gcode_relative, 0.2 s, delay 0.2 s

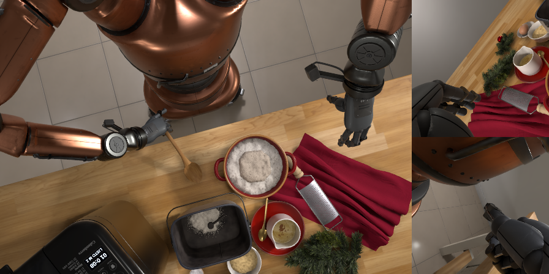R 315 -132 883, 13 15 -98, -36 93 9, 0, tips 46 83 66, 19 42 53, 4 42 55, -10 40 53. L 427 267 1189, 0 0 -100, -100 0 0, 81, tips 13 10 103, 18 -89 104, 3 -89 105, -11 -90 102. Camera 420 -19 1866, -5 1 -100, 26 96 0

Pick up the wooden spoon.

T1 G91 G1 X-1.6 Y11.1 Z30.7 A2.7 B2.2 C-1.6 S0.0
T1 M100 (thumb) -1.3 1.1 -0.2
